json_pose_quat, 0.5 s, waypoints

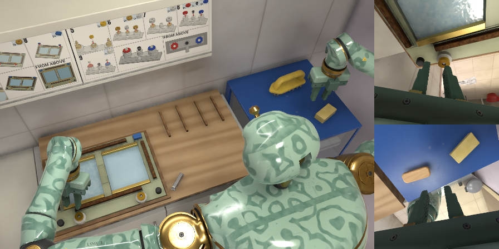R 399 -366 1060, 0 0 -100, -25 -97 0, 28. L 363 492 940, -28 18 -94, -53 -85 -1, 25. Base. Camera -158 325 1938, 55 -21 -81, -35 -94 1
{"right": {"position": [0.399, -0.366, 1.060], "rotation": [0.000, 0.992, -0.126, 0.001], "gripper": 0.028}, "left": {"position": [0.363, 0.492, 0.940], "rotation": [0.049, -0.948, 0.270, 0.160], "gripper": 0.025}, "base": [0.000, 0.000, 0.000]}

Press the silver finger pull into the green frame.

{"left": {"position": [0.361, 0.294, 0.941], "rotation": [0.027, -0.937, 0.343, 0.066]}}
